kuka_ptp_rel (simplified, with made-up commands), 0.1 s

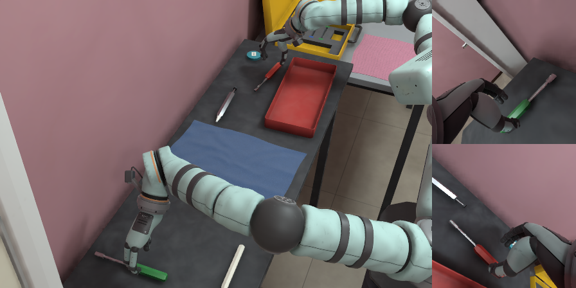R joints 119 90 -106 86 106 -56 47, 648 -437 60, 0 0 -100, 99 -14 0, 45, tips 13 10 105, 18 68 105, 4 69 105. L joints 125 57 -116 66 128 -113 156, 661 367 50, 0 0 -100, 3 -100 0, 41, tips 13 -12 105, 18 -66 105, 4 -66 105. Torso joints 115. Base. Camera 256 923 978, 29 -68 -67, -92 -40 1

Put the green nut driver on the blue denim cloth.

R: GRIP(45.8)
L: PTP_REL {A1 -0.91, A2 -0.07, A3 0.01, A4 0.47, A5 -0.86, A6 1.09, A7 0.29}
L: GRIP(33.3)
L: SET_thumb({thumb_x 0.1, thumb_y -1.5, thumb_z 0.0})
L: SET_index({index_x 0.0, index_y 2.3, index_z 0.0})
L: SET_middle({middle_x 0.0, middle_y 1.8, middle_z 0.0})
